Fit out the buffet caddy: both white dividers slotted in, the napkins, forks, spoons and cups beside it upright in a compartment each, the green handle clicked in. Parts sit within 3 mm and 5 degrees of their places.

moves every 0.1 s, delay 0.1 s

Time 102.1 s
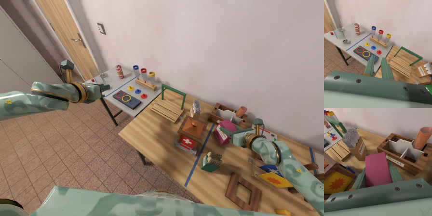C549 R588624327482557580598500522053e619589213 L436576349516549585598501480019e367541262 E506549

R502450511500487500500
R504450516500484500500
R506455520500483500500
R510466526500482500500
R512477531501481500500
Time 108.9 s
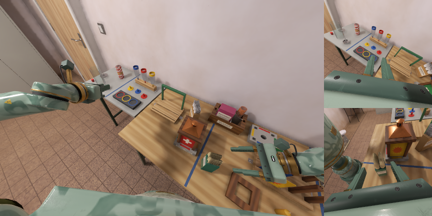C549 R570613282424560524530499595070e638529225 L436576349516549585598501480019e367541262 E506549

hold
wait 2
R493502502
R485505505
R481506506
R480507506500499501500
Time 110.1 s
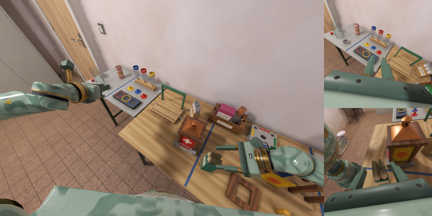C549 R558620286423559524530500595062e636557217 L436576349516549585598501480019e367541262 E506549

hold
R500501500
hold
R500500500500500500474
hold
hold
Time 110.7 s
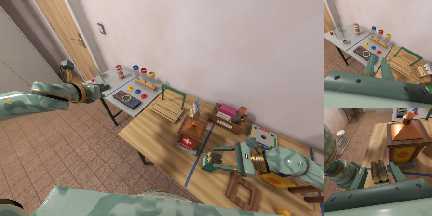C549 R556622287423559524530500595060e635562217 L436577349516549585598501480019e367541262 E506549

R500500500500500500495
hold
hold
R500491500
R501481500
R505472505500502500500
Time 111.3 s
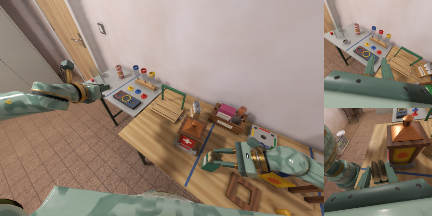C549 R556619287423559524530500595039e635561217 L436576349516549585598501480019e367541262 E506549

R510469511500505500500
R520473522500509500500
R530480532500513500500
R536489538500515500500
R538496539500516500500
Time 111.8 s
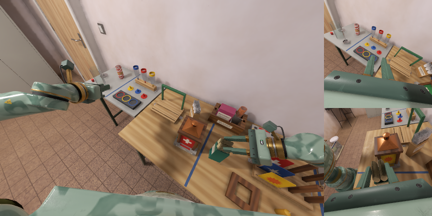C549 R567606298428560535544500590039e639540223 L436577349516549586598501480019e367541262 E506549

R536499537501515500500e498527490
R533500534501514500500e497534491
R525500527500511500500e497527496
R517501518500507500500e498514501
R508500509500504500500e499506501
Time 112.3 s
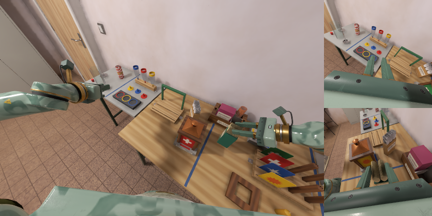C549 R583606314438559551563500577039e638549221 L436576349516549585598501480019e367541262 E506549

hold
R500500499
hold
hold
hold
hold
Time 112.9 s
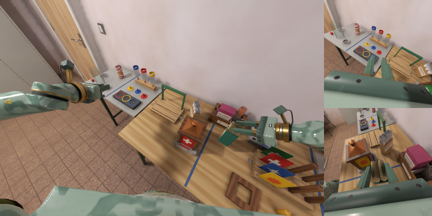C549 R584606316439559552565500576039e638550221 L436576349516549585598501480019e367541262 E506549

B497502498
B489506491
B478513482
B469519475
B463522470
B462523469
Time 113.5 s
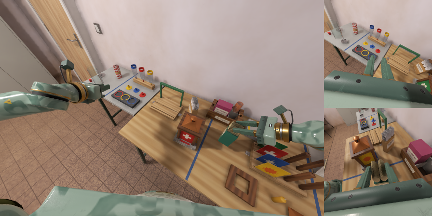C549 R584606316439559552565500576039e637550221 L436576349516549585598501480019e366541262 E506549

B464522471
B471518476
B481511484
hold
hold
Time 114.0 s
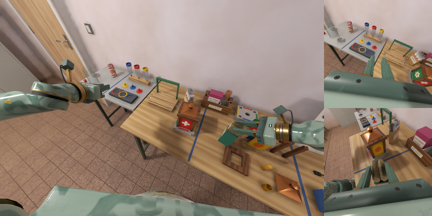C548 R584606316439559553565500576039e639550222 L436576349517549586598501480019e367541263 E506549

hold
hold
hold
hold
hold
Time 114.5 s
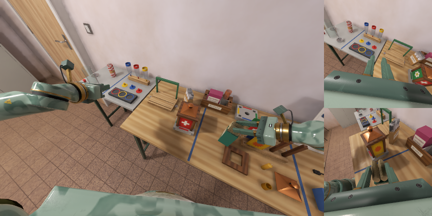C549 R584606316439559552565500576039e638550222 L436576349516549586598501480019e367541263 E506549

hold
hold
R499498500
R497491505500503500500
R493481511500507500500
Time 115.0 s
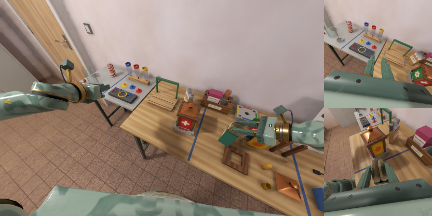C549 R584606316439559552565500576039e638550221 L436576349516549585598501480019e367541263 E506549

R489470519500511500500
R486461525500513500500
R485457531500516500500
R487457535500519500500
R492460539501520500500
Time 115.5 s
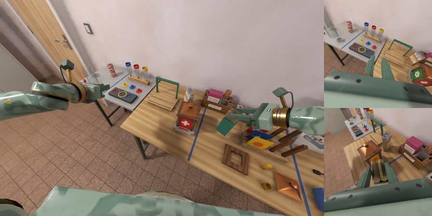C549 R578590326450560563578500562039e637554227 L436576349516549585598501480019e367541263 E506549

R496464541501520500500
R501470543501521500500
R505476544501521500500
R510485546501520500500
R515492547500520500500
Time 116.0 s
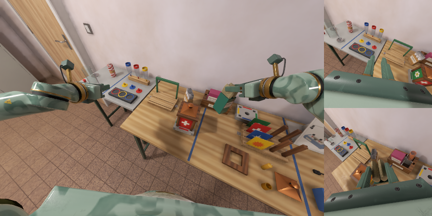C549 R577573348476560576595501530039e629566250 L436576349516549585598501480019e367541262 E506549

R520498547500520500500
R524503544500520499500e484491531
R529508540500520499500e494476524
R533510536501520499500e499466520
R538514531500520500500e498468517
